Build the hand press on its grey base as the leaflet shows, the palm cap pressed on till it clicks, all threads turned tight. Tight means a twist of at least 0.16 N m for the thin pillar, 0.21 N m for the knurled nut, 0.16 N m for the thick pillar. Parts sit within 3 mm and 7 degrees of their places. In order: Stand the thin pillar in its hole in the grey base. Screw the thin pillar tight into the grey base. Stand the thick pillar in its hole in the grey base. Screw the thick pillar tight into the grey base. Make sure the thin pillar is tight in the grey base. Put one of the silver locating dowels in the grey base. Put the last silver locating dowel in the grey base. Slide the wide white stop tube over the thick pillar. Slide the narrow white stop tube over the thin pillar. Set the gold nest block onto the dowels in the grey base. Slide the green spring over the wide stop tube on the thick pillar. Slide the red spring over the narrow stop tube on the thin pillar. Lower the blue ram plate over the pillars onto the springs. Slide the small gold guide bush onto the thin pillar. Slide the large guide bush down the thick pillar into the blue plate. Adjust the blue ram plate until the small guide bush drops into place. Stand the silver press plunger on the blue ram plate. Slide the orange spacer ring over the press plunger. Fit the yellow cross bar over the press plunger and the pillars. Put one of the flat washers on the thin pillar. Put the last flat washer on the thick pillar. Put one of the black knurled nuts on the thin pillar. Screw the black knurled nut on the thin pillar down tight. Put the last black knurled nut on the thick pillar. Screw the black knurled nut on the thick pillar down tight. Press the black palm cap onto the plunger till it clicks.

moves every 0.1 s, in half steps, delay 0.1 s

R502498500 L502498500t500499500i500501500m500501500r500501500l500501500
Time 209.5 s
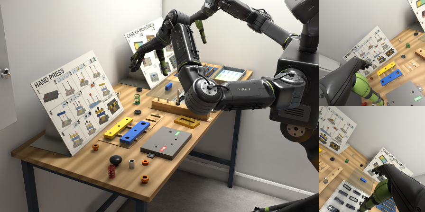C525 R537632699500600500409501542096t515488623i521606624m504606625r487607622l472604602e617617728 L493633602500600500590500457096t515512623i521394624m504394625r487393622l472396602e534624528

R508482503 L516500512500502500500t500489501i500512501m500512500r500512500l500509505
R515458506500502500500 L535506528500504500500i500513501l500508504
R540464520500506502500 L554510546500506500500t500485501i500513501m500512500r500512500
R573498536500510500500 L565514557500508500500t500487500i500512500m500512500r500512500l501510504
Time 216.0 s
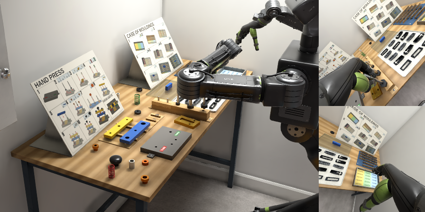C525 R606649737500600500430500572096t515488623i521606624m504606625r487607622l472604602e694630728 L550667650500600500576500435001t515462624i521444626m504446625r488451622l472449609e527631569

L442484416500490500500t501491497m500502499
L430496399500488500500e504500381
L428498396500490500500i499508497m500503499r500501500l500501500
L426498396500490500500
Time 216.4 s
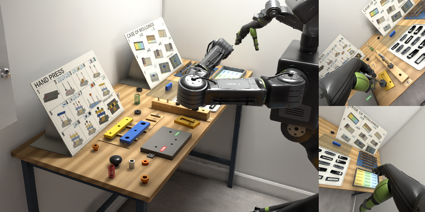C525 R606648736500600500430500572096t515488623i521606624m504606625r487607622l472604602e695630727 L536666631500600500581500441001t515461624i522444626m504447625r488451622l472449609e529631545

L426500398500488500500
L428500398500488500500
L428500396498488500500
L426498396500488500500
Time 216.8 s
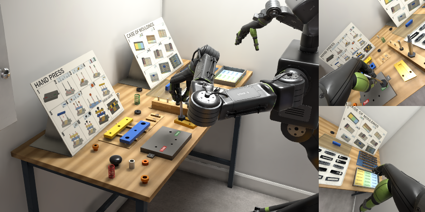C525 R606649736500600500430500572096t515488623i521606624m504606625r487607622l472604602e695630727 L520666609500600500586500448000t515461624i521444626m504447625r488452622l472450609e538633520

L426498396500488500500e558494413
L426498398500490500500
L433504405500490500500
L452528431500492502500
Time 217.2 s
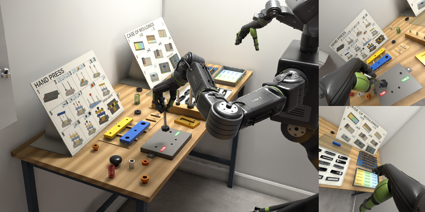C525 R607649736500600500430500572096t515488623i521606624m504606625r487607622l472604602e695630727 L504667587501600500589499455000t515461624i521445626m504447625r488452622l472450609e550633505

L471548461
L488542483500498500500
L498524496i499508497m501501500
L500510500
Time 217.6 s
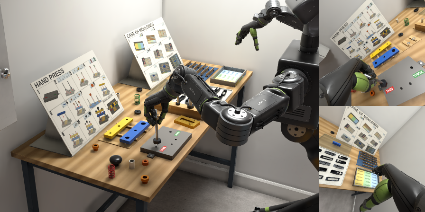C525 R606649736500600500430500572096t515488623i521606624m504606625r487607622l472604602e695630727 L501675582500600500590500457000t515461624i521445626m504447625r488452622l472450609e554634501

hold
hold
hold
hold
